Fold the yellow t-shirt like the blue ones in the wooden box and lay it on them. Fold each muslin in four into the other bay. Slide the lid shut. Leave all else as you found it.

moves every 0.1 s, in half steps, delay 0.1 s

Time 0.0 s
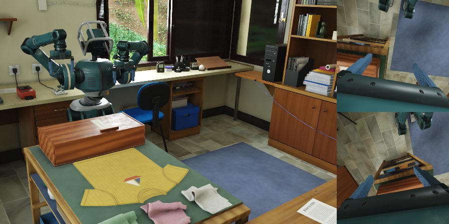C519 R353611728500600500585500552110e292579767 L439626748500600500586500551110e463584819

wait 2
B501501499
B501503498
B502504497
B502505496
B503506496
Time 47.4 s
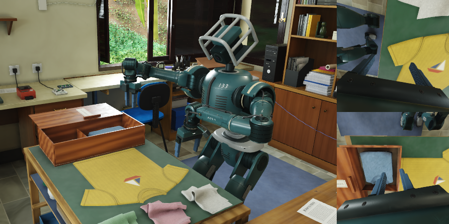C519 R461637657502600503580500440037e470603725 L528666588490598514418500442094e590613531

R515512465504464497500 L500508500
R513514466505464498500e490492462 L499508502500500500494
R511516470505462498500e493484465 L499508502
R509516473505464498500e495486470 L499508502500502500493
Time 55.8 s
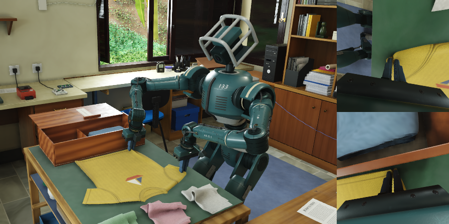C519 R461689641482595525582501558006e466619700 L525689589489598514418499442008e588625533

hold
R499508502
L502508501
hold
R500506500
L503506499
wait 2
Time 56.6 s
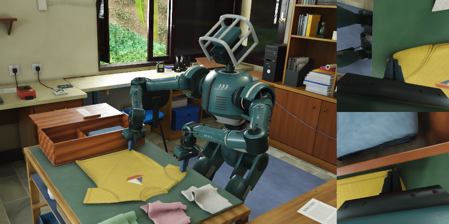C519 R462689641482595526582500558002e466619700 L525689589489598514418499443002e588625533

R500504500 L500496500
R502502501498500499500 L501482498
R502496501 L497464496501500498500
R504488500496500498500 L497452496
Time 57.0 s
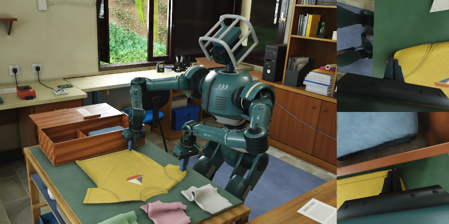C519 R462689641482595525582500558002e466619701 L525685588490598514418500442002e588623533

R504480500 L496442496501500498500
R506476501497502496500 L496436494
R508472502497502496500 L496434494
R511468501495500497500 L497434496500498500500
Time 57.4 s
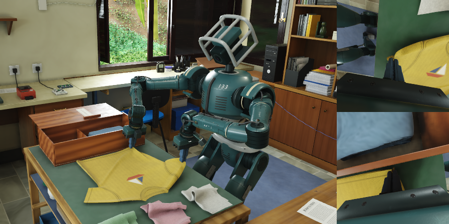C519 R463684642485596523582500557002e466617703 L524672587490598514418500442002e588617532

R512464504494498499500 L496434494501498503500
R513460505494500499500 L496434494500500504500e506464496
R517454506494500499500 L498434495499500506500
R519446507492500498500 L498434495497498510500
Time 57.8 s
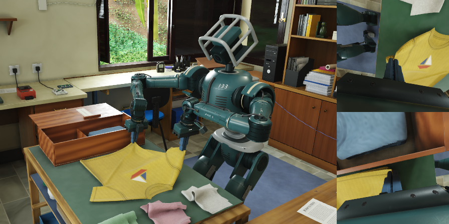C519 R466677643486597518582502558002e466614707 L523657586487598514419498442002e589610531

R524434510491498500500 L501434494498498513500
R529422510490498502500 L503432495498498513500
R530414511490500502500 L504436496498496513500
R526418511493500501500 L504446496498496513500
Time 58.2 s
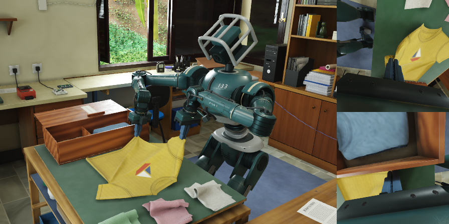C519 R470669644486598511581505558002e466612712 L523645585479597513420491441002e592606531

R518430509495500502500 L502458496498498513500
R513440505494500504500 L503470499498498508500
R508454502 L503482499
L504494500499500502500
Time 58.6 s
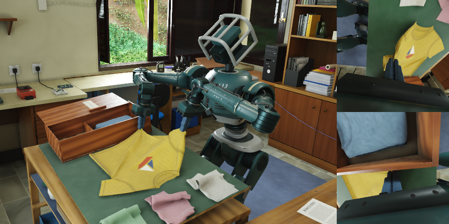C519 R473660646486599506581508558002e467608716 L523636584472595511422485439002e594602530

hold
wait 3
L506498501
L508498502
hold
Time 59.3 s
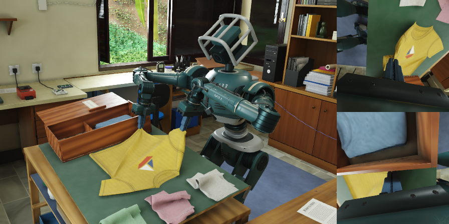C519 R473661646486599507581508558002e467608716 L523636584472595511422484439002e595602530

hold
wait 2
R501472498 L504500500
R499474497 L503502499500500500500
R496476494502500501500 L501504498
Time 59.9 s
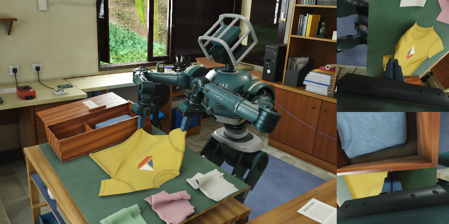C519 R473661646486599507581508558002e467608716 L523637584472595511422485439002e595602530

R493478492 L498504499499500497500
R488478492502500501500 L498506499
R487480491502500501500 L498506499499502497500
R487480491503502504500 L499506497
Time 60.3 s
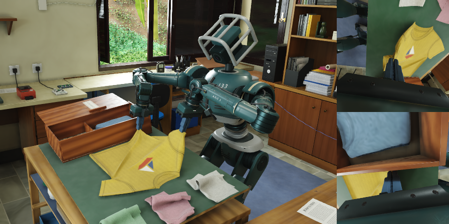C519 R471662645488599509581505559002e467609714 L522638584474596511421486440002e593603531

R488480489503502504500 L497506496501500498500
R484480487 L496506498501500498500
R481480488501500503500 L496506498499500497500
R481478488 L496508498499500497500e495496502
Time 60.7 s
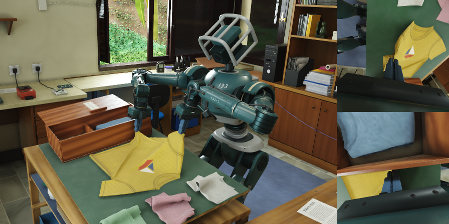C519 R469664644489599512581502558002e466610712 L521640583476596512421488440002e592604531

R481478488502500505500e498484486 L497508496
R479478487 L497506496499502497500
R480476486500502504500 L497506496
R480476486500502504500 L496508498499500497500
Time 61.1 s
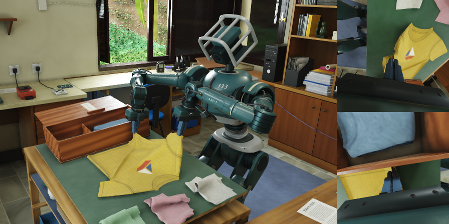C519 R466666643489598515581500558002e466609709 L519642582478597512420489441002e591603531

R483476485500500504500 L497506496501500498500
R484476483500500504500 L497504496501500498500
R486476484 L499504497
R487474487 L501504498498500499500
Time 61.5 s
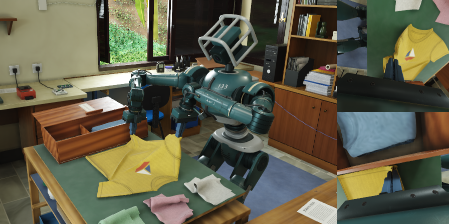C519 R463668641490598517582498558002e466610707 L518643582480597512420491441002e589604531

R488472487497500505500 L501502498
R491470487
R493470487497500505500 L503500499500500500500
hold
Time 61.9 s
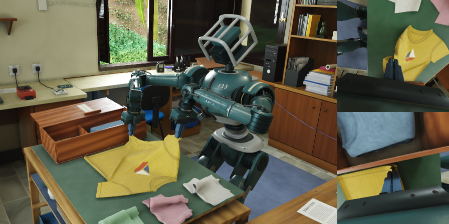C519 R462668641489598518582498558002e466610706 L518644582480597512420491441002e589604532

R496468489
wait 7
R494468486 L502500496
R493470483497500505500 L500502496501502498500
R491474482496500507500 L499504493
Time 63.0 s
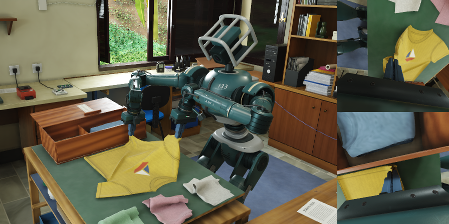C519 R462668641489598518582498558002e466610706 L518644582480597512420491441002e589604532

R488478478496500507500 L497506492499500497500
R488480478498500508500 L496510494500500496500
R488480478497500510500 L496512494500502496500
R490480479 L500510496500502496500
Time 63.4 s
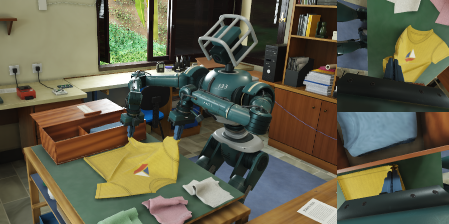C519 R461670639488597520582498558002e465611703 L516646580483598512419493441002e588605532

R493480483496502507500 L503510499
R493482487 L504512502502500496500
R495484488496500507500 L504512500503500495500
R496484489 L506512501501502494500
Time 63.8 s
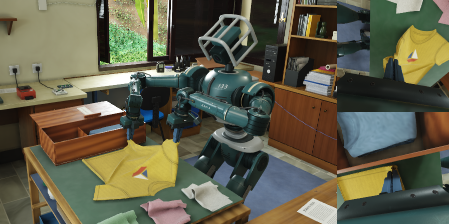C519 R460674638486597520582500557002e465613702 L516649580487598513419497442002e586607532

R496484489499500506500 L507512504500502496500
R496484489 L507512504501500498500
R498486490 L507514504501500498500
R497490492 L505514503
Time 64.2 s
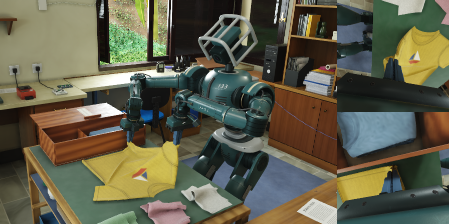C519 R460676638485597521582500557002e465614701 L517652581490598514418500443002e585608532

R499494493 L505514503
R501498494500500504500 L505514503
R502500496 L505514503
R501502498 L505514503
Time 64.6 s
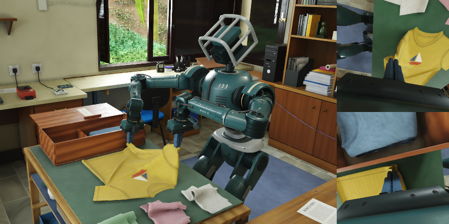C519 R461678638484596521582501557002e465615700 L517656581490599514418500443002e586610532

R502506501 L505514503
R504506502 L505514503
R504506502 L505512503
R501506503502500501500 L504508502
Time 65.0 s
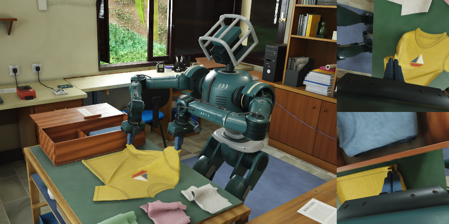C519 R461679638483596521582502557002e465615701 L518659582490599514418500443002e586611532

R501506503 L504506502
hold
L500500500
hold
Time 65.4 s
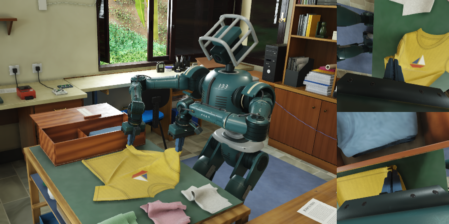C519 R461680638482596521582502557002e466616700 L519660582490599514418500443002e586612532

hold
hold
hold
L498498499
L496498498
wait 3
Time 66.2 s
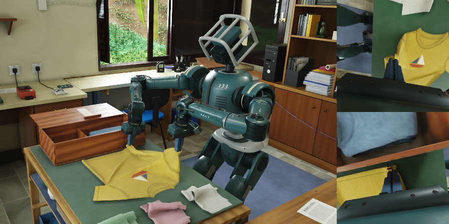C519 R461680638482596521582502557002e465616700 L518660582490599514418500443002e586612532

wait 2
R502496501 L500498500
R502492501 L500494500
R503490499 L502490501
R503490499 L503488499
R503488499 L501488498
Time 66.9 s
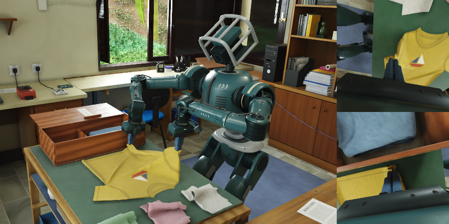C519 R462679638483596521582502557002e465615701 L519658582490599514418500443002e586611532

R503486499 L501490498
R500502500 L500502500
hold
L502504501
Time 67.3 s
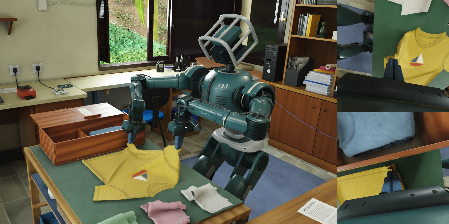C519 R462679639483596521582502557002e465615701 L518658582490599514418500443002e586611532

hold
hold
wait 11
R502502501500498500500 L502502501
R505506503501498498500 L505504503
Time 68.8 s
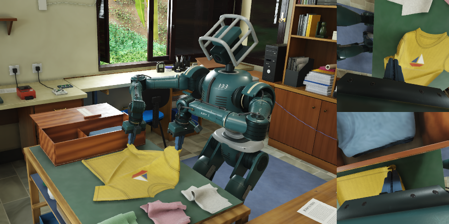C519 R462679639482596521582502557002e465615701 L519658582490599514418500443002e586611532

R511512505 L509508505
R513518509501500498500 L508510506
R515522510501500498500 L508510506
R513520509501500498500 L510510507
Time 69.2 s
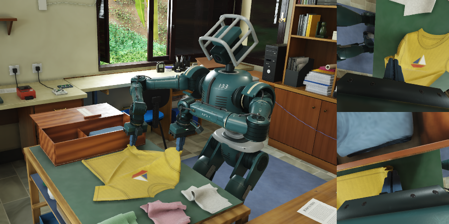C519 R464682640483596522581501558002e466617701 L520660583490599514418500443002e587612532

R510516507 L509508505
R506512505 L507506504500498500500
R505506503
R502502501501500498500
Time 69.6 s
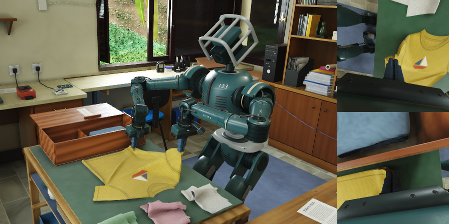C519 R466685641484596522581500558002e466618702 L522662584490599514419500442002e588613532

R500500500 L500500500
hold
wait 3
R502500501 L502500501
R507500504 L505500503
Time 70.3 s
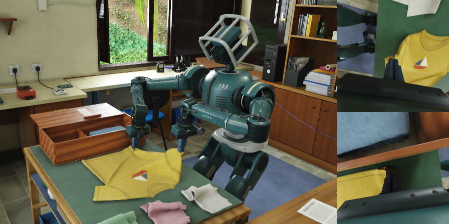C519 R466685641485596522581499558002e466619702 L522662584490599514419500442002e588613532

R508500506 L509500505
R508500506 L508502506
R510502507 L508502506
R510502507 L508502506
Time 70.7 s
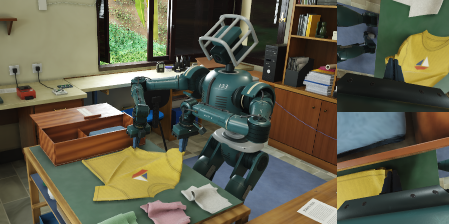C519 R468685643484596522581500558002e466619703 L524662586490599514419500442002e588613532

R510500507 L509500505
R510500507 L509500505
R510502507 L509500505
R510502507 L508500506
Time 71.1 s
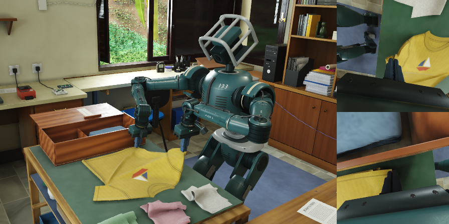C519 R470685644484596522581500558002e466619704 L525662587490599514419500442002e589613531

R511500505 L508500506
R511500505 L507502504
R512500508 L507502504
R512502508 L509500505
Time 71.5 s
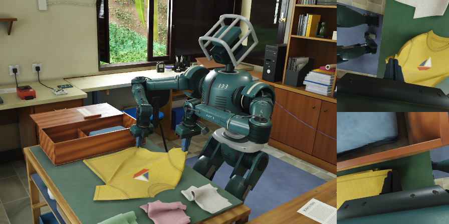C519 R471686645484596522581500558002e466619705 L527663588490599514419500442002e589614531

R512502508 L510500507
R500498500500500500500 L500500500
hold
R501500498
